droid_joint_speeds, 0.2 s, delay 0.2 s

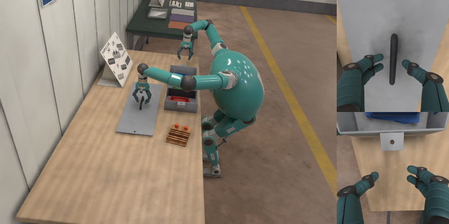R joints 142 102 -89 134 115 -92 60, 363 -275 116, 0 0 -100, 100 2 0, 60, tips 0 -39 145, 12 38 146, -12 38 146. L joints 120 71 -84 71 -78 90 26, 624 328 51, 0 0 -100, 100 0 0, 39, tips 0 28 145, 12 -28 146, -12 -28 146. Torso joints 337. Base. Camera 417 1869 1087, 1 -81 -58, -99 -8 8

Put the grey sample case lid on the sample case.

[0.00, 0.00, 0.00, 0.00, 0.00, 0.00, 0.00, 0.52, 0.000, 0.000, 0.000, 0.000, 0.000, 0.000, 0.000, 0.000, 0.000, 0.00, 0.00, 0.00, 0.00, 0.00, 0.00, 0.00, 0.80, 0.000, -0.018, 0.000, 0.000, 0.017, 0.000, 0.000, 0.020, 0.000, 0.000, 0.000, 0.000, 0.00]
